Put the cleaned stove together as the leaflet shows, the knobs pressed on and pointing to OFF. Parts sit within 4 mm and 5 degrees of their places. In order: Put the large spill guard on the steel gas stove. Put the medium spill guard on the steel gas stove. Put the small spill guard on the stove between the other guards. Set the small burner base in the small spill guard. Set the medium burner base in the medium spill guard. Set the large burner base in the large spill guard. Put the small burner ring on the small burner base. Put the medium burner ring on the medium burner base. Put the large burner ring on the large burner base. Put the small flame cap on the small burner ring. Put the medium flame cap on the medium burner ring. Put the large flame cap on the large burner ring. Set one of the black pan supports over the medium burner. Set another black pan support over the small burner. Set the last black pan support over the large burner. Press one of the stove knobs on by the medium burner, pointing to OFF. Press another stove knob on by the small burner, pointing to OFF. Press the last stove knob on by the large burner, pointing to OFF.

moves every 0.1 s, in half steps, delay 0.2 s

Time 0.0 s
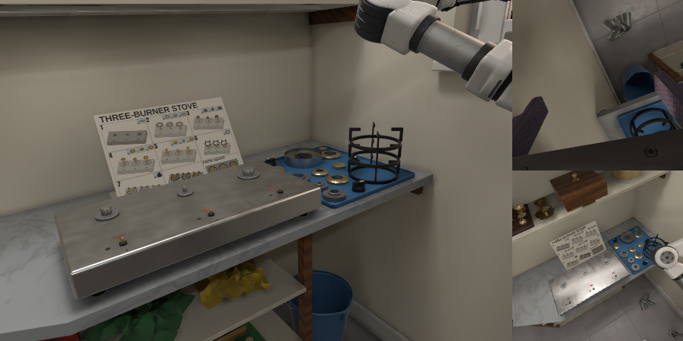C521 R648538453500600499407500464110e561492436

hold
R499500502500496500500
R493500504500488500500e497510503
R488500509500478500500e491520504
R484502512500468500500e488518501
R481502515500462500500
R480502513500460500500
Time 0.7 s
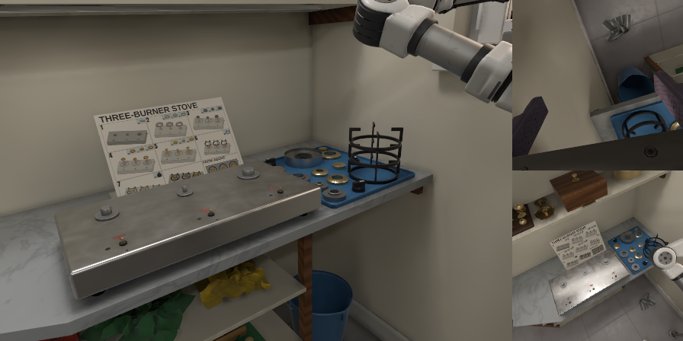C521 R646538454501600499413500452110e559495436

R478500513500460500500
R479500515500460500500e487498480
R479502515502460500500e488514493
R481502515502460500500e489516496
R480502513500460500500
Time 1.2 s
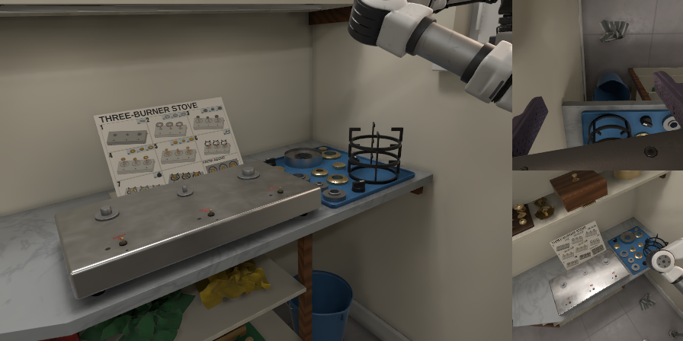C521 R641539458501600499435500424110e556494432

R478502513500460500500
R478500513500460500500
R479500515500460500500e492496483
R479500515500460500500e491512496
R479502515500462500500e489516498
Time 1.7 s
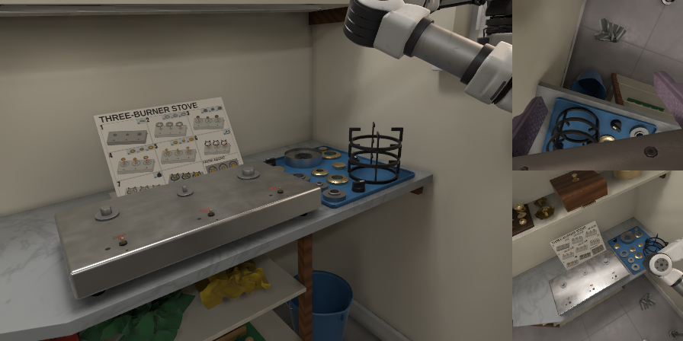C521 R636539461501600500465500406110e554493427

R481502515500462500500e491502490
R481502515500460500500e494490481
R479500515502460501500e495486479
R479500515502460500500e492496483
R478502513500460500500e491514496
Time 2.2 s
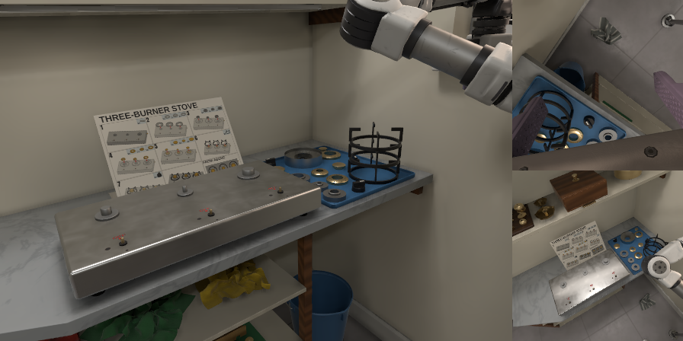C521 R631539465501600500498500400110e552494425

R478502513500460500500e492516500
R481502515500460500500
R481500515500460500500
R480500513500460500500
R478500513500460500500e495498489
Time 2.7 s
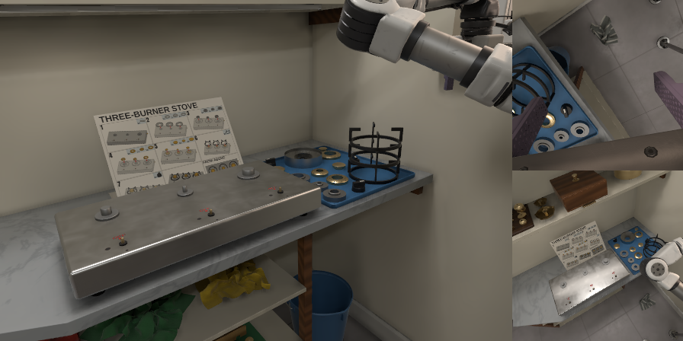C521 R626539468501600500533500406110e550495423

R479502515500462500500e492516500
R479502515500462500500e492518502
R479502515500460500500
R478502513500460502500
R480502513500460502500
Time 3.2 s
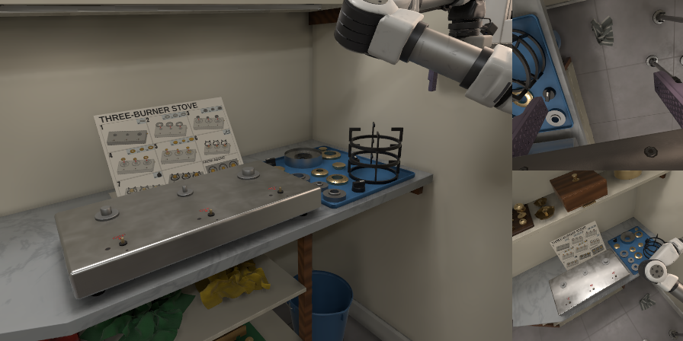C521 R621540472501600500563499422110e548496421

R481500515502460500500e498496490
R481500515502460500500e492516500
R478502513500460500500e492518502
R478502513500460500500e497504497
R479500515500460500500
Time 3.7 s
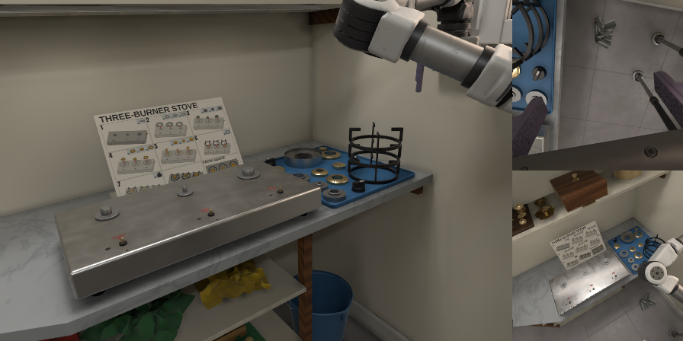C521 R616540476500600500586500449110e547496419

R481500515500462500500
R480502513500462500500
R482502512500468500500
R488500509502476500500e496506499
R493500506500486500500e495514505
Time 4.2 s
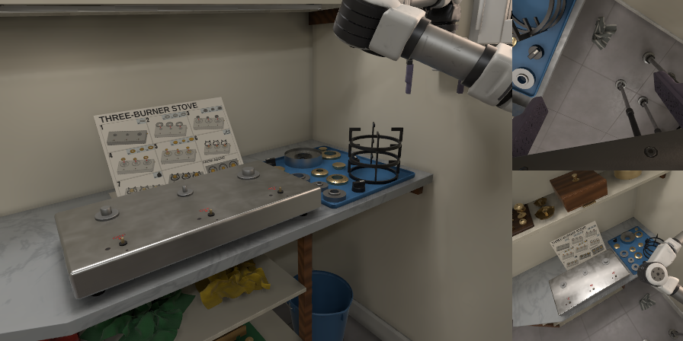C521 R611540479500600500598500479110e547494417

hold
hold
hold
B501501500
B505505503
B512512506
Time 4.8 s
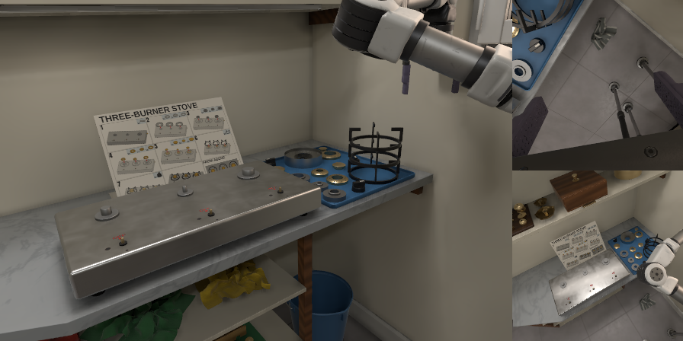C521 R610540480500600500599500485110e547495418

B521521511
B529530515
B535536519
B539540520
B540542521
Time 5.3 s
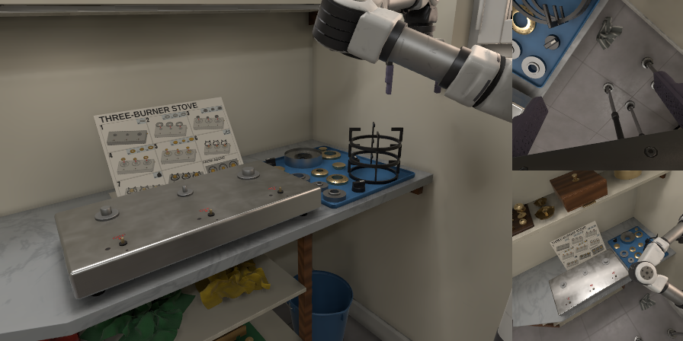C521 R593540483500600500599500488110e529495419

B540542521
B538539520
B534534518
B528528515
B520521511
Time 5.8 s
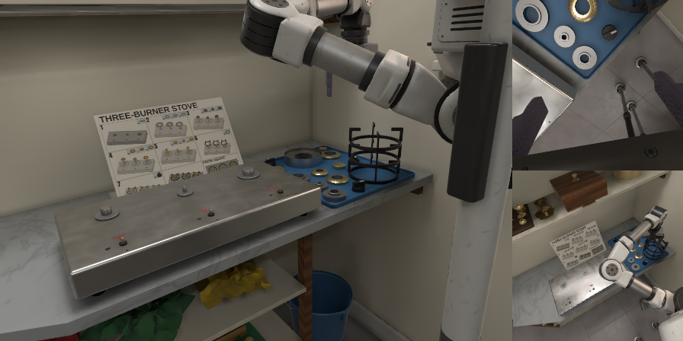C521 R556541490500600500600500496110e497495422

B512512506
hold
R504498499
hold
hold
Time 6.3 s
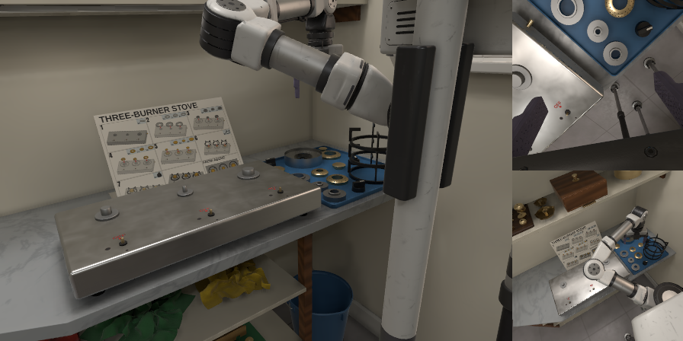C521 R542541492500600500600500498110e487495422

hold
hold
hold
hold
R515508513500500500460
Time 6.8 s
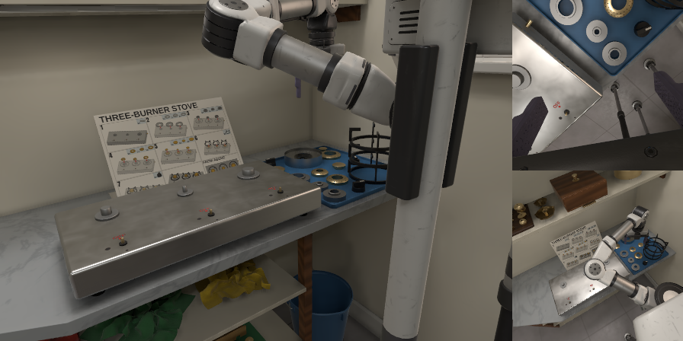C521 R542540492500600500600500498110e488495422

R533518527500500500460
R554532549500498500460
R562540564e529524588
R563548576500498500460e532546601
R557552585502498500460e537546598
